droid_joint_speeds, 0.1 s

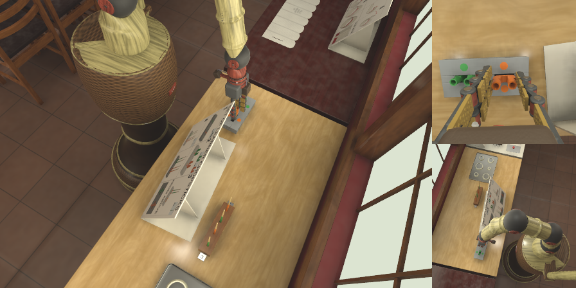R joints 2 17 34 113 -4 8 9, 497 -17 84, 14 -2 -99, -12 -99 0, 40. Torso joints 351. Base. Camera 607 -678 1021, -12 46 -88, 92 38 7

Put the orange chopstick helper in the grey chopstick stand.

[-0.01, 0.02, 0.04, -0.03, -0.08, -0.02, 0.14, 0.73, 0.000, 0.000, 0.000, 0.00]
